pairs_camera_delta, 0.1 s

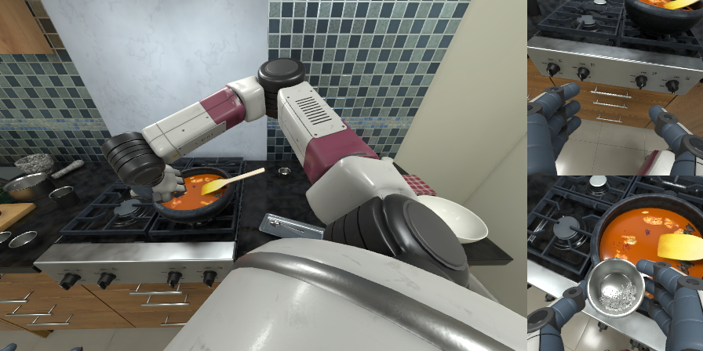R -295 45 516, -31 31 90, 88 -27 40, 55, tips 0 -37 145, 23 34 147, 0 36 147, -23 30 146. L -386 320 299, -9 -5 100, 99 -6 8, 83, tips 0 51 145, 23 -50 147, 0 -50 147, -23 -50 147. Camera 1472, 0 -82 -57

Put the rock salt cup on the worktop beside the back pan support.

R: position x=+22 y=-31 z=+43 rotation rx=+0.0 ry=-1.6 rz=-1.1 grip=-15 thumb thumb_x=+0 thumb_y=+9 thumb_z=-1 index index_x=+0 index_y=-4 index_z=+0 middle middle_x=+0 middle_y=-8 middle_z=-1 ring ring_x=+0 ring_y=-1 ring_z=+0 | L: position x=+0 y=+0 z=+0 rotation rx=+0.0 ry=-0.1 rz=+0.0 grip=+1 thumb thumb_x=+0 thumb_y=+0 thumb_z=+0 index index_x=+0 index_y=+0 index_z=+0 middle middle_x=+0 middle_y=+0 middle_z=+0 ring ring_x=+0 ring_y=+0 ring_z=+0
